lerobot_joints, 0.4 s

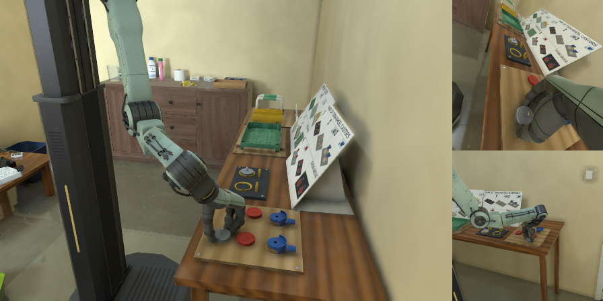R joints 55 17 75 36 -101 -100, 430 -301 829, 0 0 -100, 65 76 0, 45, tips 19 23 149, 31 86 150, 8 87 150, -14 48 80. Torso joints 745. Base. Camera 515 -1022 1363, -10 92 -38, 99 11 1
{"j1.pos": 55.0, "j2.pos": 17.0, "j3.pos": 75.3, "j4.pos": 36.5, "j5.pos": -100.7, "j6.pos": -100.4, "grip.pos": 39, "thumb_x.pos": 19.3, "thumb_y.pos": 22.9, "thumb_z.pos": 149.1, "index_x.pos": 31.1, "index_y.pos": 86.4, "index_z.pos": 150.2, "middle_x.pos": 8.0, "middle_y.pos": 87.0, "middle_z.pos": 150.0, "ring_x.pos": -13.7, "ring_y.pos": 48.4, "ring_z.pos": 79.6, "t1.pos": 745.0, "forward.pos": 0.0, "left.pos": 0.0, "turn_left.pos": 0.0}

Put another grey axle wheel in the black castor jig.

{"j1.pos": 55.0, "j2.pos": 17.0, "j3.pos": 76.3, "j4.pos": 36.6, "j5.pos": -101.5, "j6.pos": -99.8, "grip.pos": 24, "thumb_x.pos": 20.3, "thumb_y.pos": 38.9, "thumb_z.pos": 146.0, "index_x.pos": 30.2, "index_y.pos": 79.7, "index_z.pos": 149.2, "middle_x.pos": 7.8, "middle_y.pos": 80.7, "middle_z.pos": 147.9, "ring_x.pos": -13.7, "ring_y.pos": 48.4, "ring_z.pos": 75.6, "t1.pos": 745.0, "forward.pos": 0.0, "left.pos": 0.0, "turn_left.pos": 0.0}
